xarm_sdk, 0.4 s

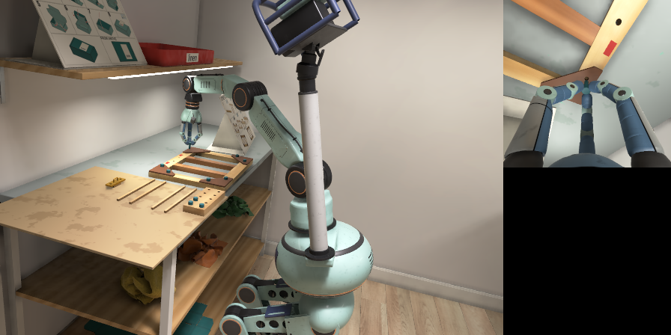R 548 -303 69, 0 1 -100, 100 -3 0, 11, tips 0 -15 146, 10 5 147, -13 7 147. Base. Camera -142 1296 534, 23 -92 -31, -95 -27 12
arm.set_servo_cartesian([548.2, -302.8, 69.1, -179.9, -0.3, 88.5])
arm.set_gripper_position(68)
arm.move_thumb(0.0, -14.7, 146.5)
arm.move_index(10.5, 5.4, 146.8)
arm.move_middle(-12.8, 7.1, 147.1)
base.move(0.0, 0.0, 0.0)

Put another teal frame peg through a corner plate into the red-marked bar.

arm.set_servo_cartesian([548.2, -302.8, 63.0, -180.0, -0.3, 88.5])
arm.set_gripper_position(1)
arm.move_thumb(0.0, -11.9, 145.3)
arm.move_index(6.4, 2.7, 144.8)
arm.move_middle(-9.6, 5.2, 145.7)
base.move(0.0, 0.1, 0.0)
